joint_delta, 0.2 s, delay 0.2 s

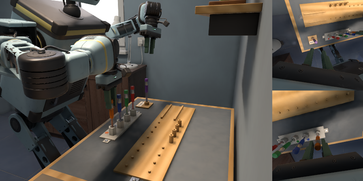R joints 111 33 -85 133 -95 95 -81, 344 -100 127, 1 0 -100, 0 -100 0, 26. L joints 150 73 -97 129 119 -90 35, 360 272 283, 0 -25 -97, -39 -89 23, 26. Torso joints 385. Base. Camera 742 -757 414, -39 87 -30, 92 40 -2

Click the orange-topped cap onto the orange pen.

R510499511501516507502501
